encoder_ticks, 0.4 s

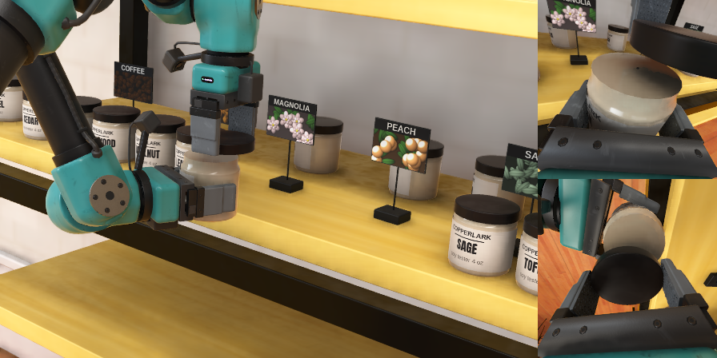R joints -32 48 71 -18 73 -70, 676 44 141, 0 -1 -100, 95 32 0, 82. L joints -18 44 121 7 -70 159, 684 73 61, 97 -22 0, -22 -97 0, 80. Camera -61 -823 425, 66 69 -28, 74 -67 7
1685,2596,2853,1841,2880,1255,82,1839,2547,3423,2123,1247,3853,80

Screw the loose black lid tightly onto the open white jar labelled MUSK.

1667,2615,2832,1849,2888,1113,70,1836,2541,3444,2077,1249,3870,70
